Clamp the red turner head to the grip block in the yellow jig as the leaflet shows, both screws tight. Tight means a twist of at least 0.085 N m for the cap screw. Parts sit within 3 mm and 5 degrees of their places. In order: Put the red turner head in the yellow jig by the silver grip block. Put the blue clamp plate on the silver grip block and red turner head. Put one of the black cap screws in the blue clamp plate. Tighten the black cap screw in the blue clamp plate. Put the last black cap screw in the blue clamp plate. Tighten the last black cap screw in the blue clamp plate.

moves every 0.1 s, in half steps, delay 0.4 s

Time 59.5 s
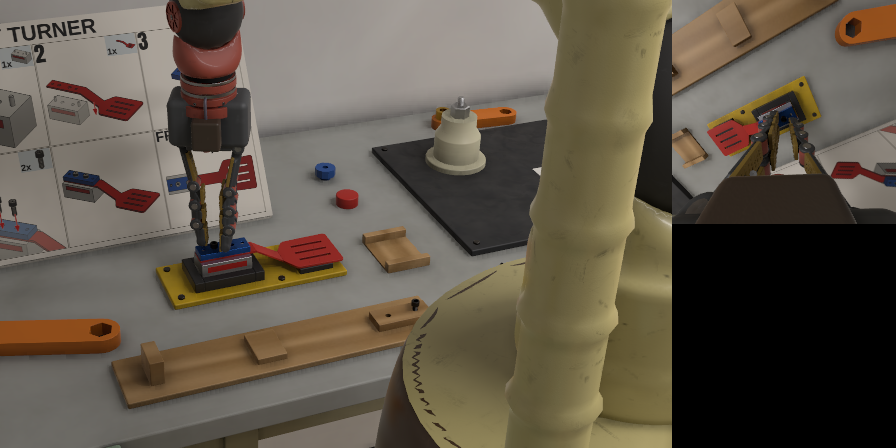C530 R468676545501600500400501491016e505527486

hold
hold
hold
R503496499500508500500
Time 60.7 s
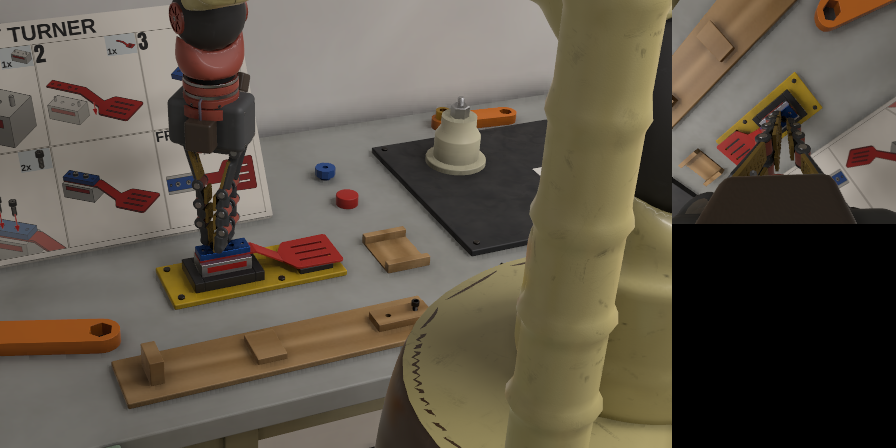C530 R469676544500600500407500536008e505526486

R501496492500620500500
R501496492500622500500
R499496491500622500500
R498496493500620500500
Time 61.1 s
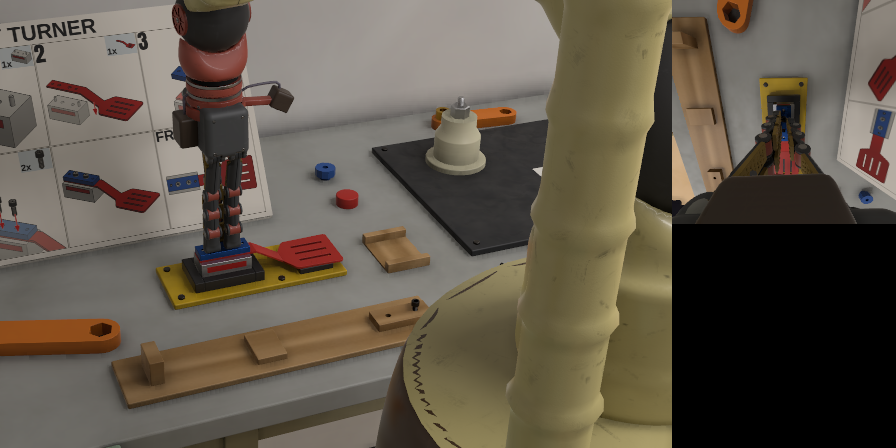C530 R470676543500600500479500598008e506526486

R496496494500620500500
R496496494500620500500
R495496496500620500500
R494496498500620500500
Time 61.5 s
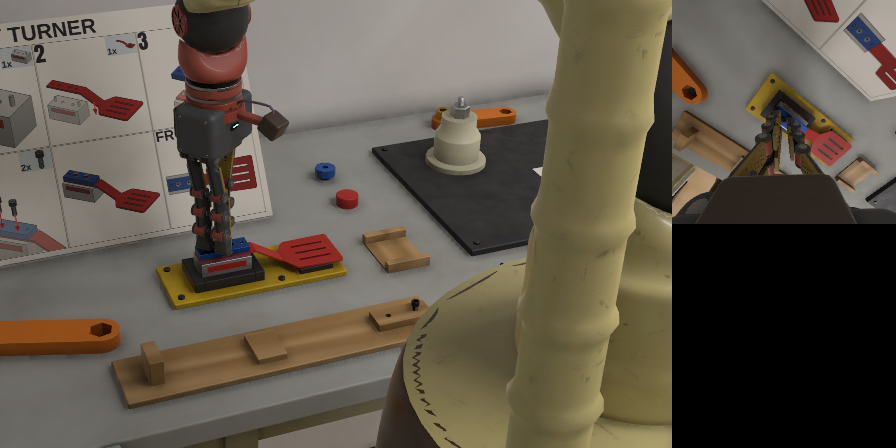C530 R469676542500600500554500584008e506525485

R494498498502620501500
R496498501502620501500
R496498501502620501500
R497496503500622500500
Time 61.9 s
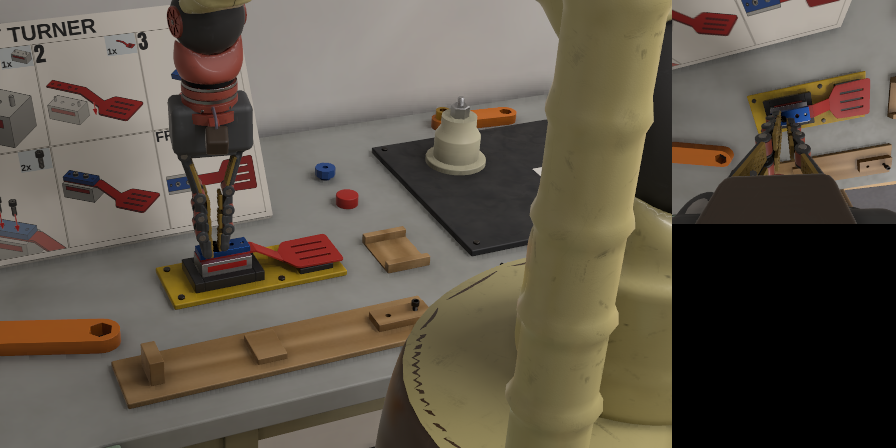C530 R468676541500600499600500502008e505525485

R499496504500622500500
R501496504500620500500
R501498504501620498500
R502498505501620498500
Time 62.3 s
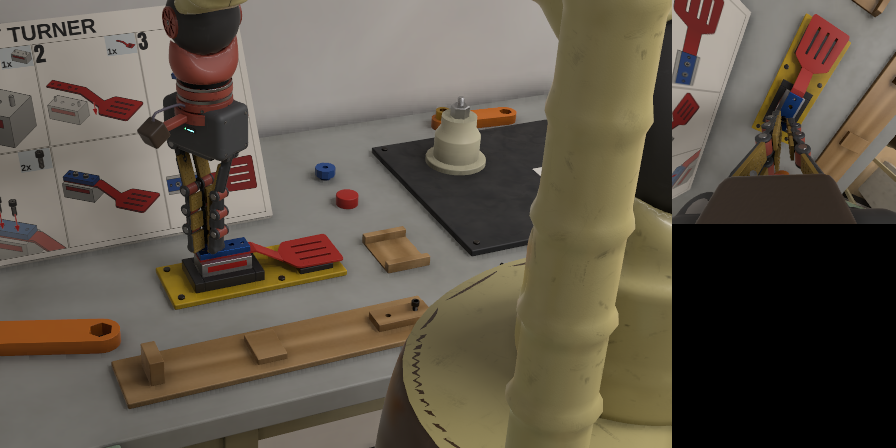C530 R467676542500600500573500431008e504526485

R504496506503620499500
R505496504503612499514
R504496501501572498508
hold
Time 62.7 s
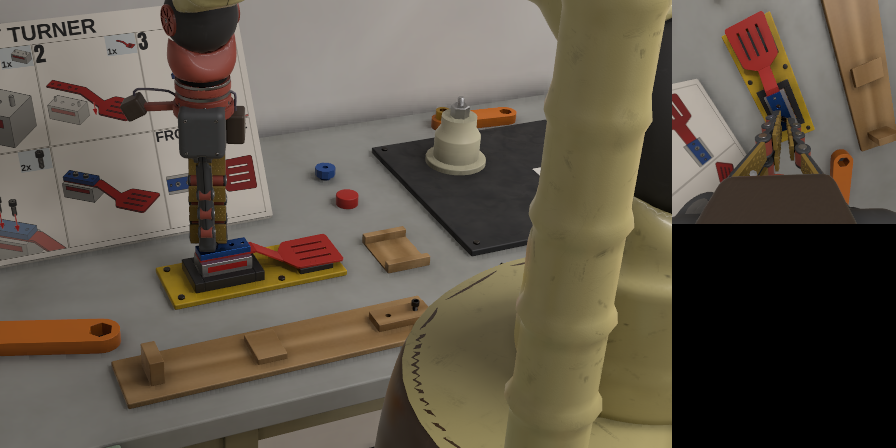C530 R466677543500600500482500402008e504527486

R503496499500504500500
hold
hold
hold
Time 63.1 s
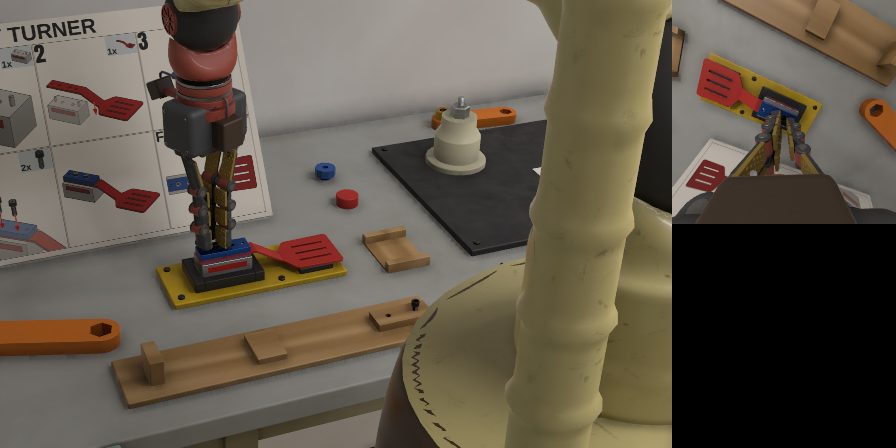C530 R467677544500600500434500425008e504527486

hold
hold
hold
R499496496500454500500
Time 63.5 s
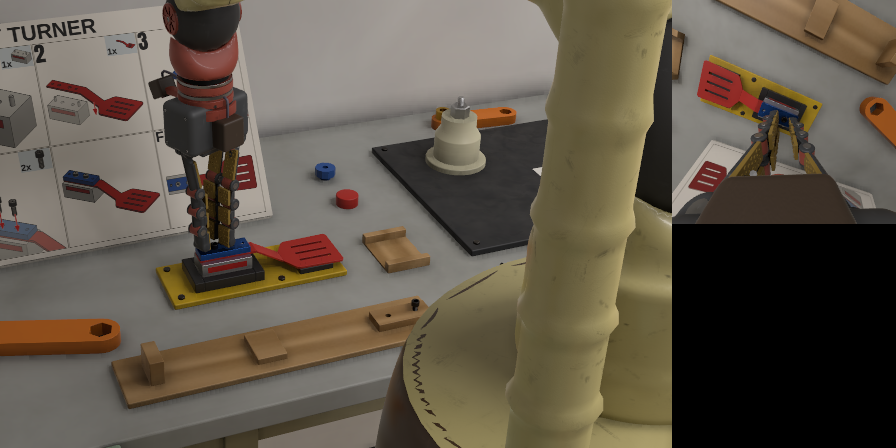C530 R467676544500600500434500425016e504527486

R498496493500408500500
R497498490499388502500
R499498491499386502500
R501496492499386502500
R503496492500386500500
R505496493500386500500
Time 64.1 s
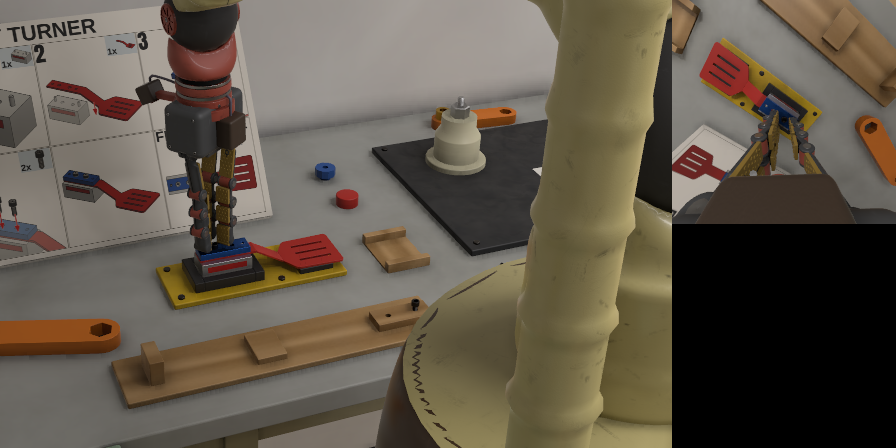C530 R467676544501600500461500408016e504527486

R506496494499386502500
R506496494499386502500
R508496494499386502500
R508496496500388500500
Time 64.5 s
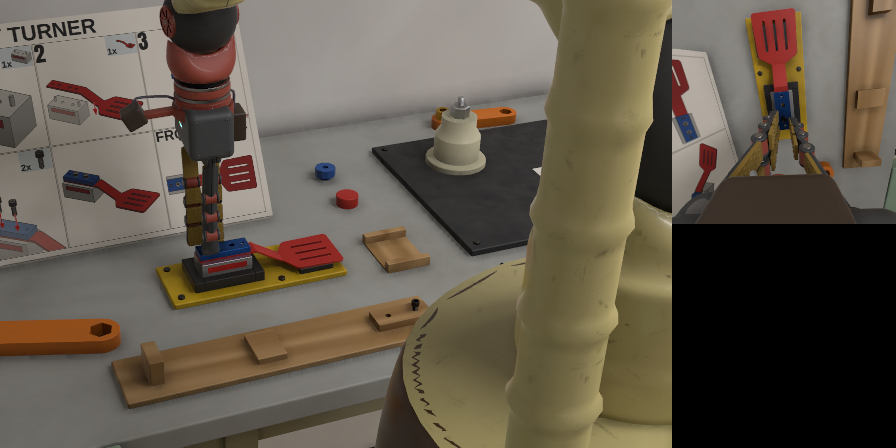C530 R466677542500600500542500409016e504526485

R509496499500388500500
R506498500500386500500
R506498502499386502500
R508496503499386502500
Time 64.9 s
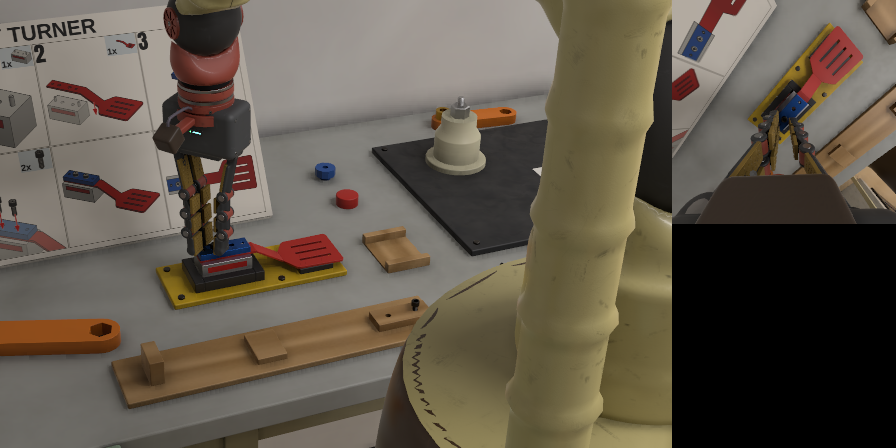C530 R467677541499600500596501471016e505525485

R508496503500386500500
R505496504500386500500
R503498503500386500500
R502496505500386500500
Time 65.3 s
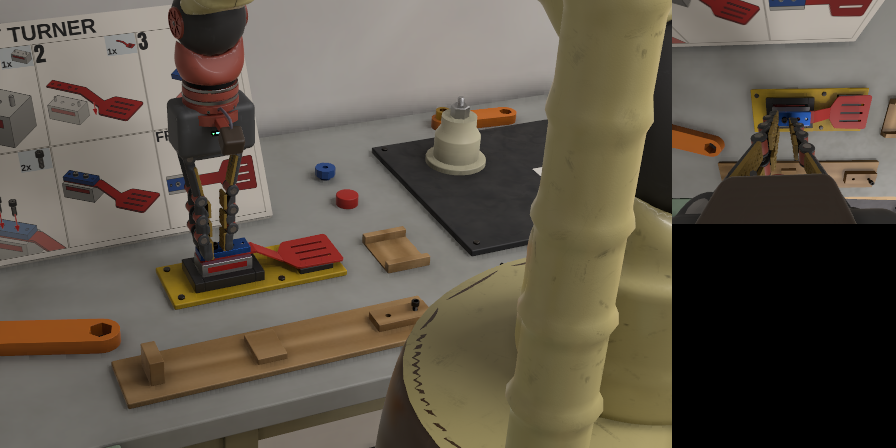C530 R469677541499600500586501551016e505525485

R501496504500394500484
R501496503499434502500
R500496500500476500500
R501496498502496501500
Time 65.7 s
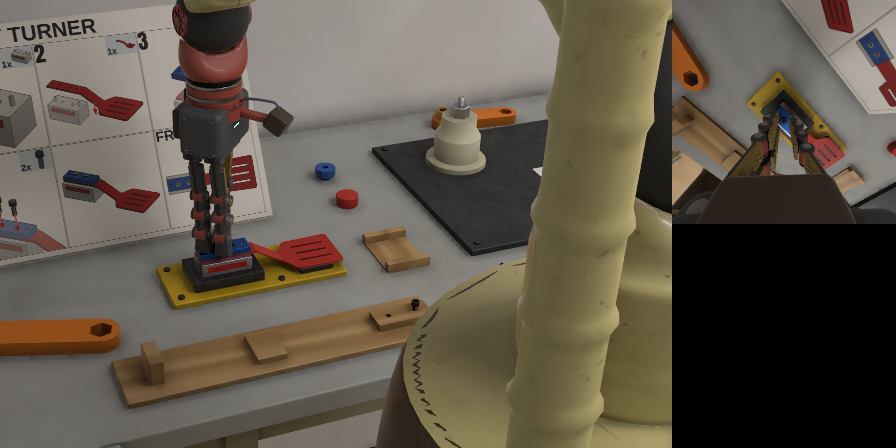C530 R469677542500600499520501598016e506526486

R501496498
hold
hold
hold
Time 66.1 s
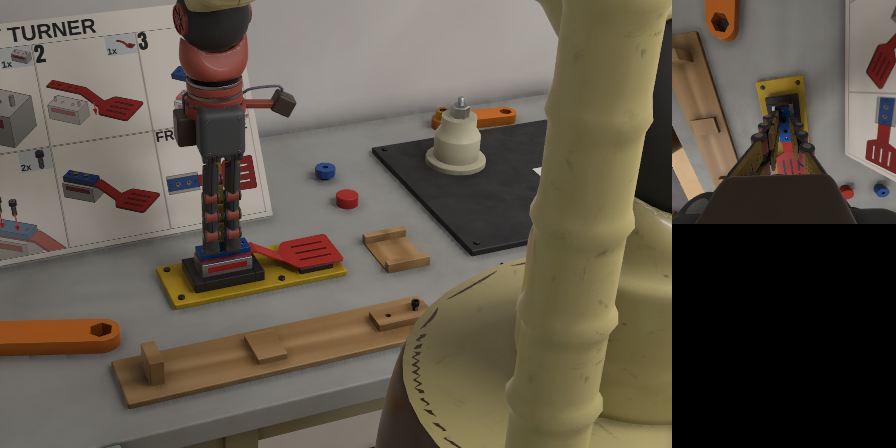C530 R470677543500600499470501595015e506526486

R501496498500508500500
R501496496500550500500
R503496492500594500500
R501496492500616500500
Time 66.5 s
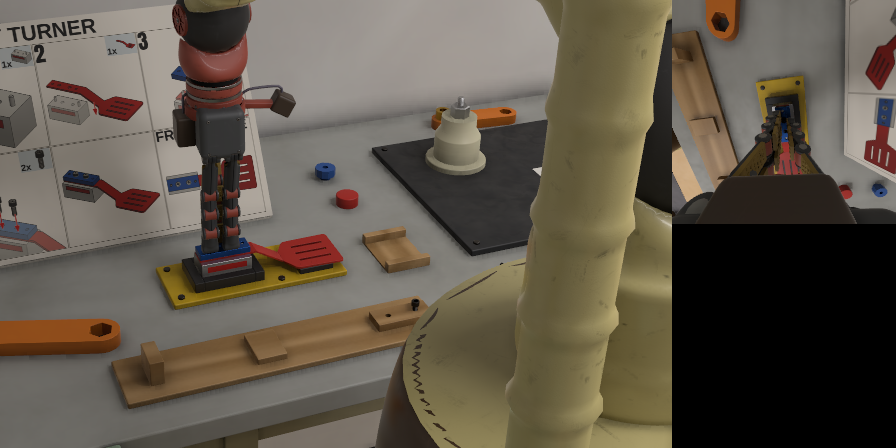C530 R469677543500600500470500595008e506526486

R499496491501620498500
R498496493501620498500
R496496492500620500500
R496496494500620500500
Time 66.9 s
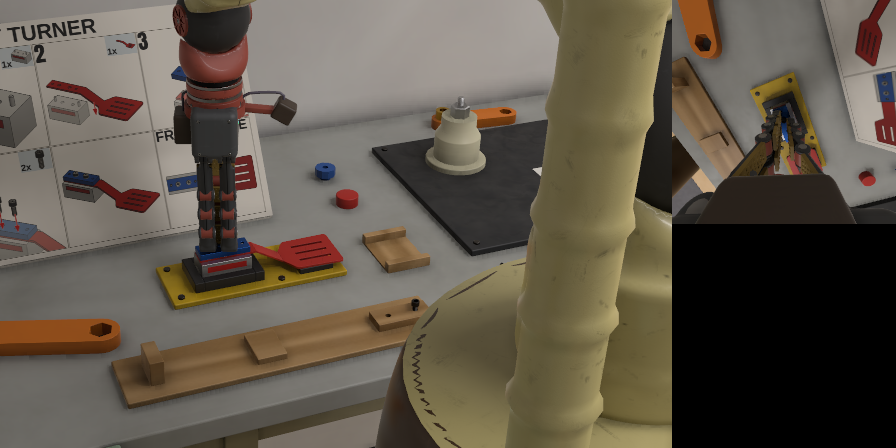C530 R470677543500600500504500600008e506526486

R495496496500620500500
R495496496500620500500
R494496498502622501500
R494496500502622501500
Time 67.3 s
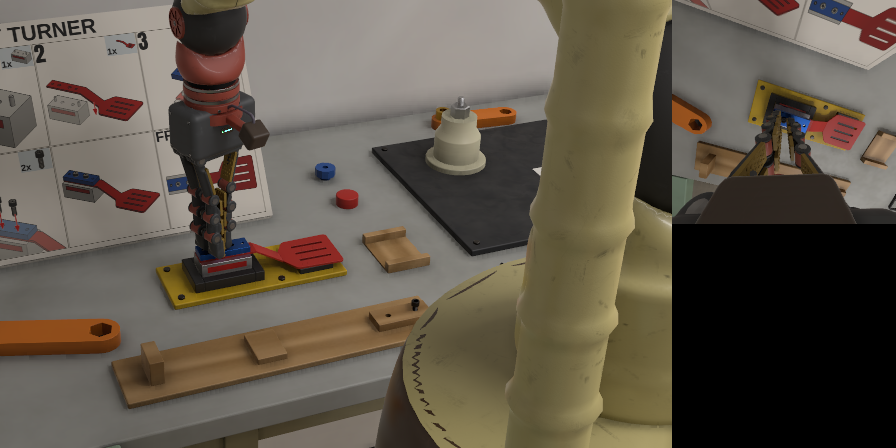C530 R469677541500600500586500551008e505526485

R496496501500616500500
R496496501500590500500
R497496501500564500500
R497496501502550501500
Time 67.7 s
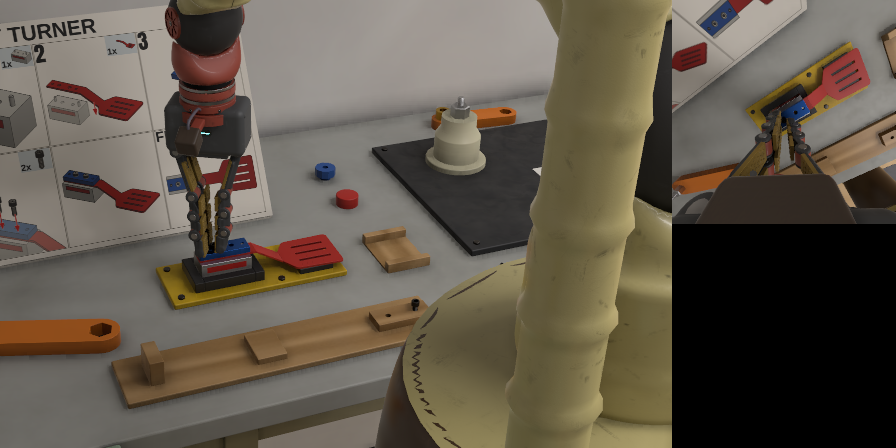C530 R468677541500600500597500477008e505526485

R499496502502548501500
R499496502502548501500
R499496502500548500500
R499496502500548500500
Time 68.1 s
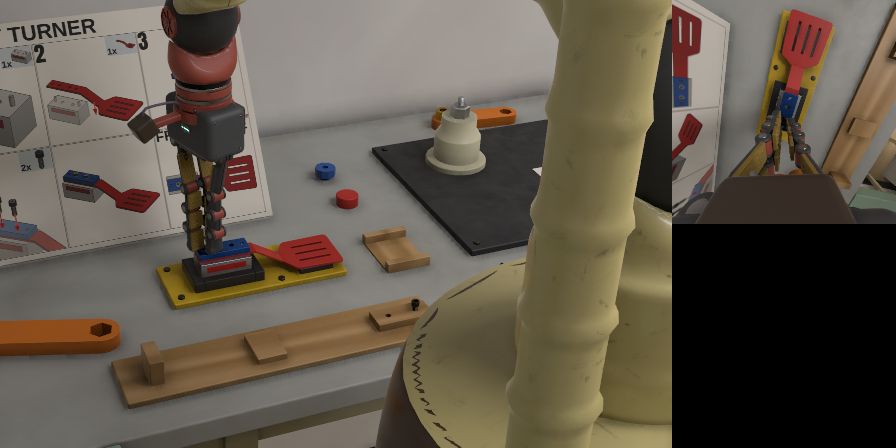C530 R467677542500600500561500421008e504526485

R499498502500548500500
R501498503502546501500
R502498501502544501515
R502498501502528501507
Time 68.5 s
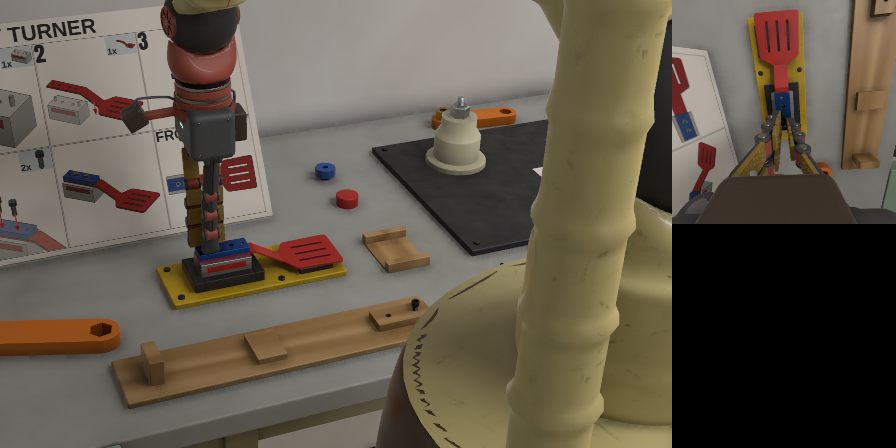C530 R466677542500600500526500403009e504527485

hold
hold
hold
hold
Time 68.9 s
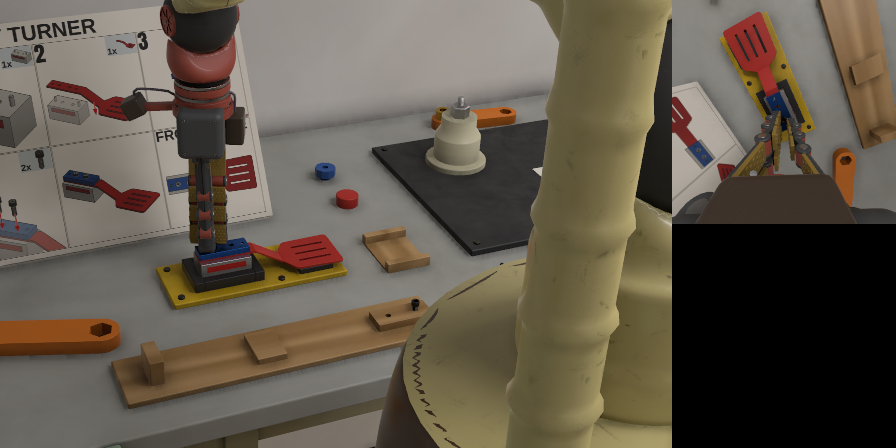C530 R466677543500600500497500400009e504527485

hold
hold
hold
R501496496500476500500
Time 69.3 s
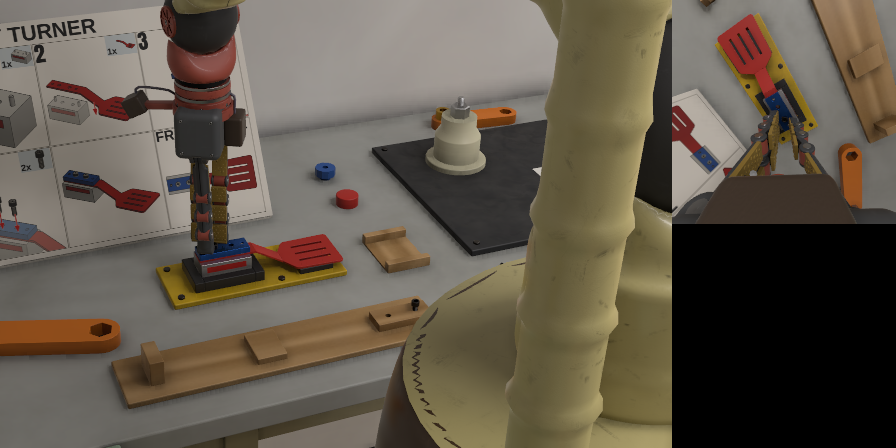C530 R466677543500600501492500400016e504527485

R502494494500450500500
R503494492500438500500
R502496494500438500500
R502498494500438500500
R501498496500442500484
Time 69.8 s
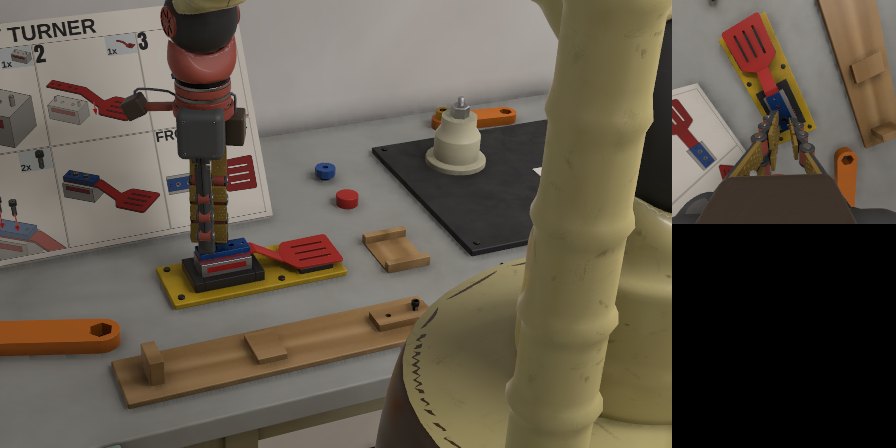C530 R466677543500600500510501400016e504526485

R501496496500464500500
hold
hold
R503496499500500500500
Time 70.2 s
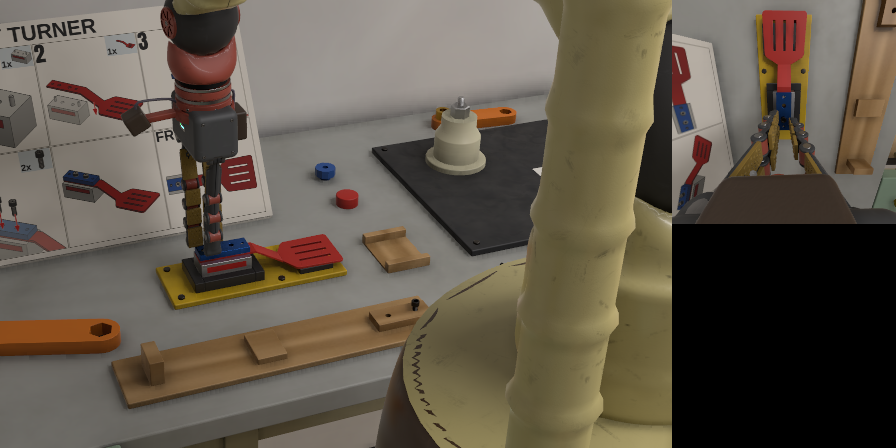C530 R466677542500600501552501415016e504526485

hold
hold
hold
R501496498500504500500
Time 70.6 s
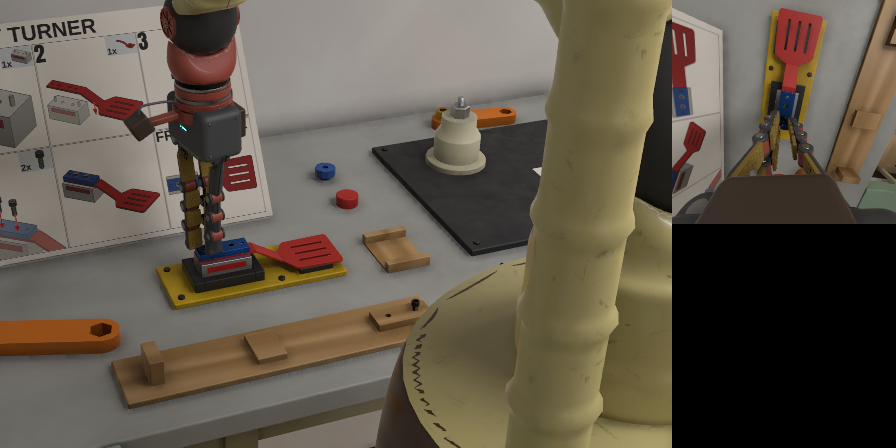C530 R466677542500600500557500418011e504526485

R500496500500520500500
R500496500500538500500
R500496500500548500500
R500496500500550500500
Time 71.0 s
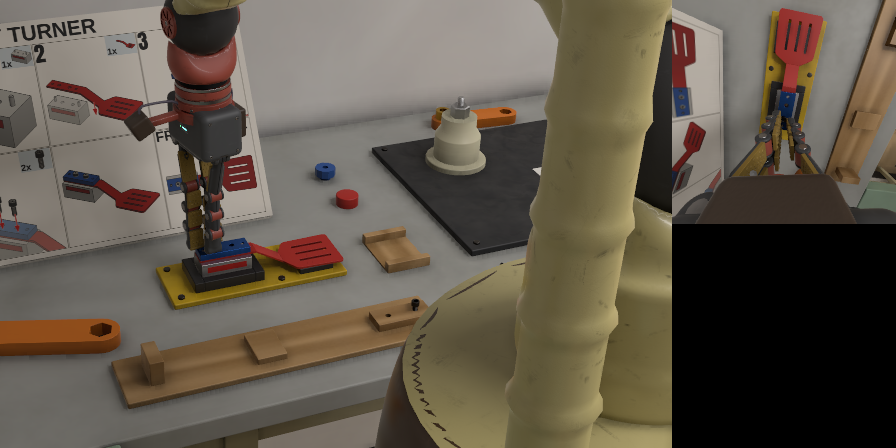C530 R466677542500600500557500418008e504526485

R502496501500550500500
R502498501502550501500
R502498501502550501500
R502498501500550500500
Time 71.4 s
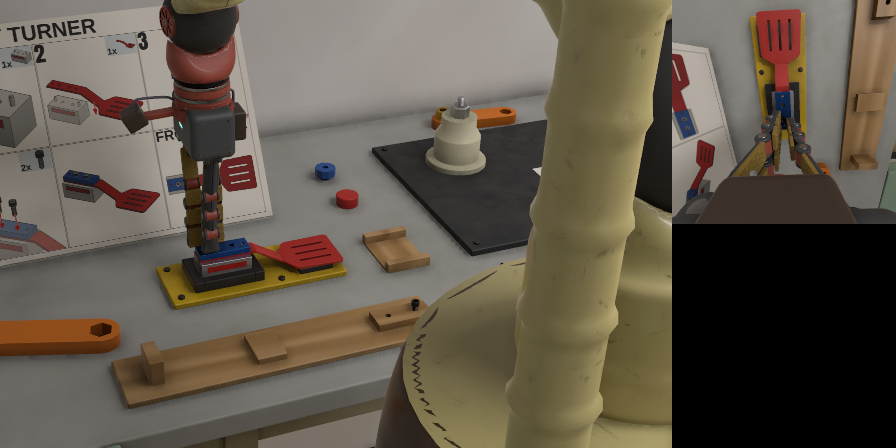C530 R466677542500600500533500405009e504526485

R502498501500550500500
R502496501501546498514
R500496500501528498507
R500496500500510500500
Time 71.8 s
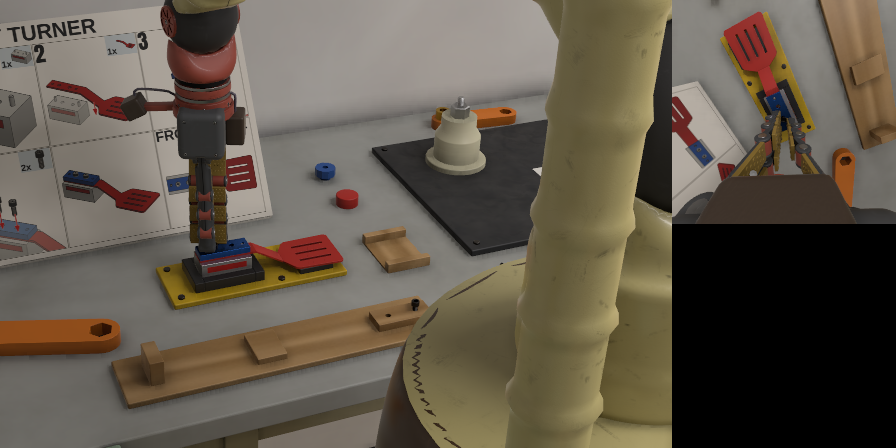C530 R466677543500600501496501400009e504526485

hold
hold
hold
hold
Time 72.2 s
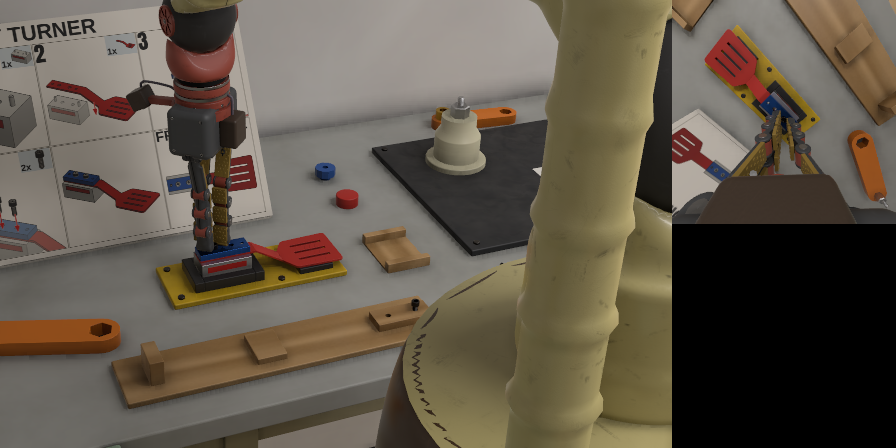C530 R466677543501600500470500405010e504527485

hold
R501488498
R501478496
R503470497500498500500
R508470496500494500504
R515478495500486500500
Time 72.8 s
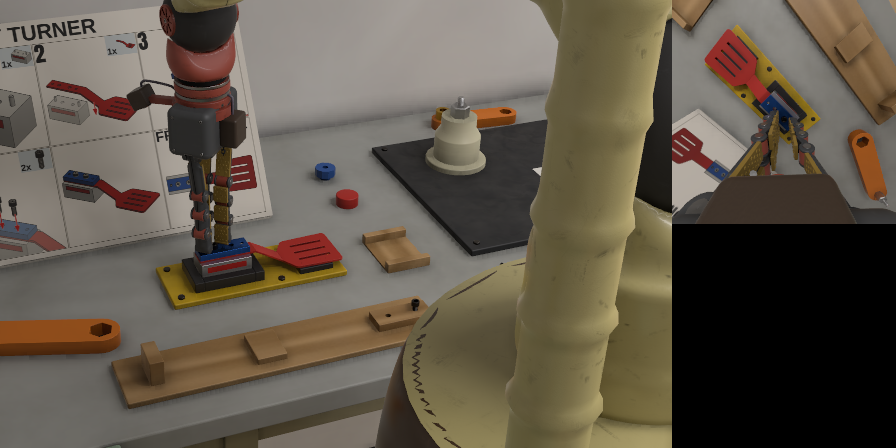C530 R466676543500600500470500405016e504527485

R524490492500476500500
R539498486500462500500
R551498482500450500500
R565494478500436500500
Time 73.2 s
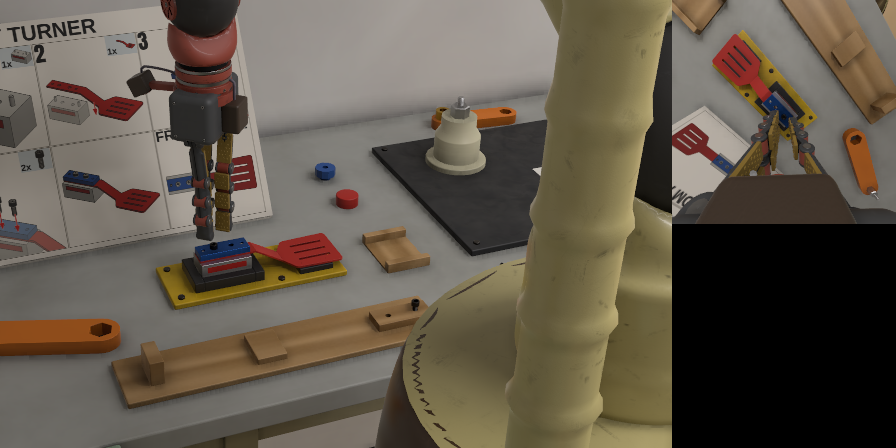C530 R467671543500600500473500404016e505523484

R578496472500422500500
R589496470499412502500
R594498468498404499500
R599498467498400499500
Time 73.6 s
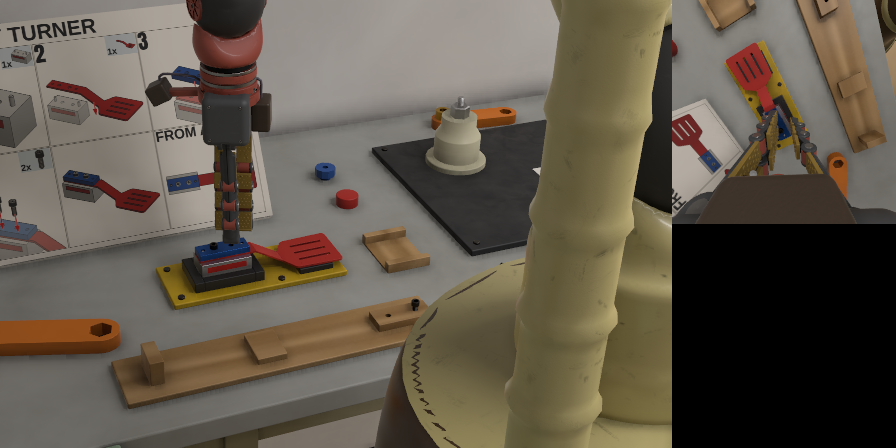C530 R478671539500600501511501401020e511518483

R599498465498398499500
R599496467500400500500
R594496468500402500500
R585498469501410498500
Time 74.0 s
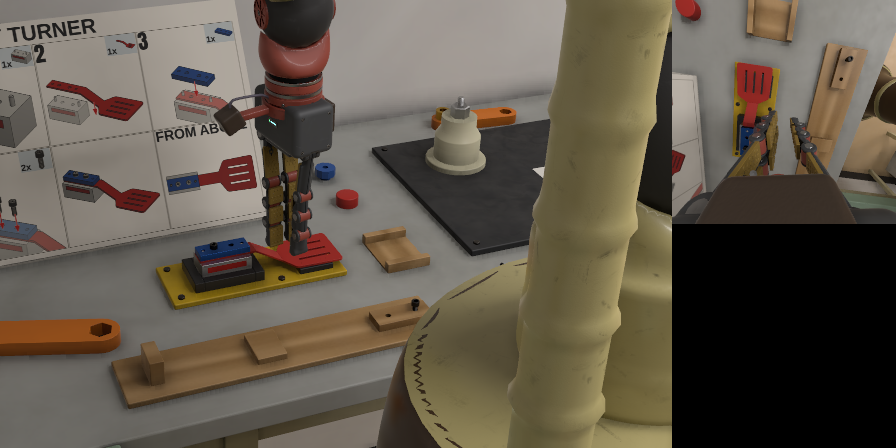C530 R497671533499600500571501430020e521512482

R576498472501420498500
R563498478499434497500
R551502482499446497500
R534514487500460500500
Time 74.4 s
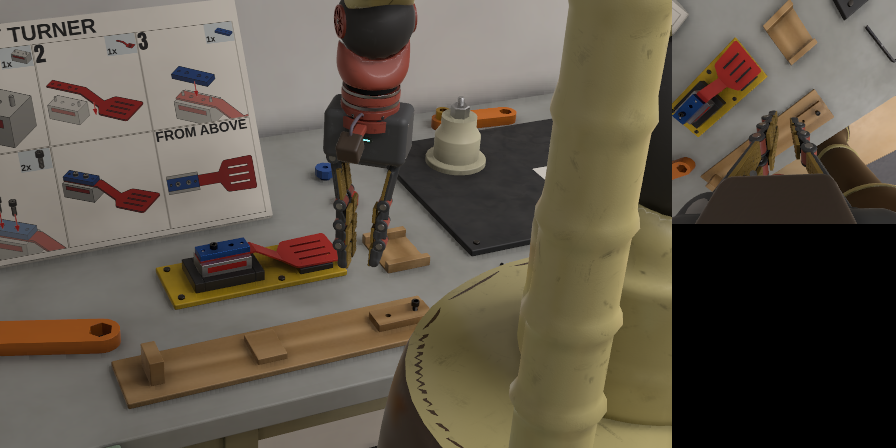C530 R517671526499600500600501492020e533508481

R524526487500474500500
R513528492501486498500
R506522496
R501510498
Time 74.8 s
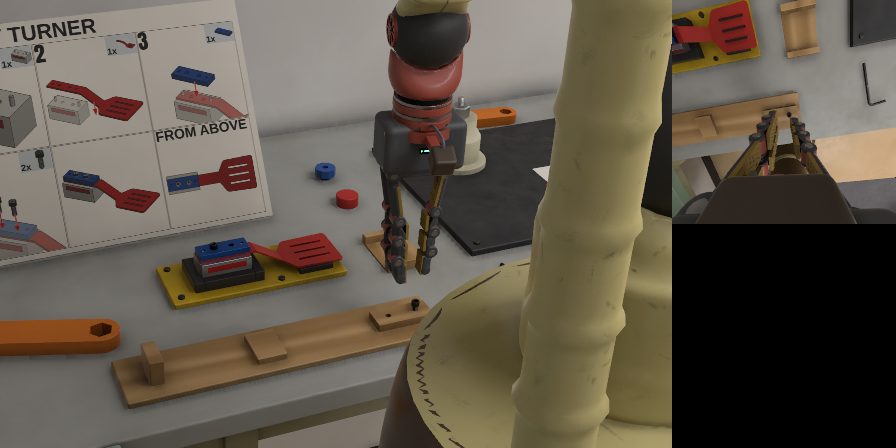C530 R528672523499600500595501530020e538507480

R501500496500500500500
hold
hold
hold
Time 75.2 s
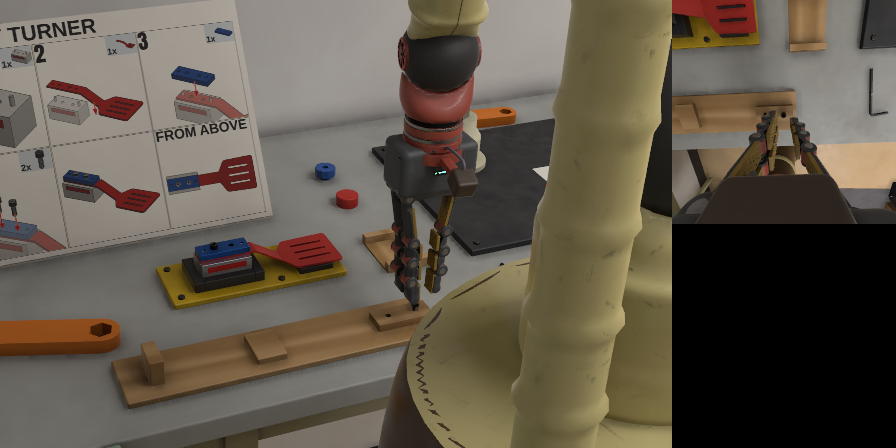C530 R530678522500600500592500539020e539511483

hold
hold
R499504497
R498510499
R499516497500502500500
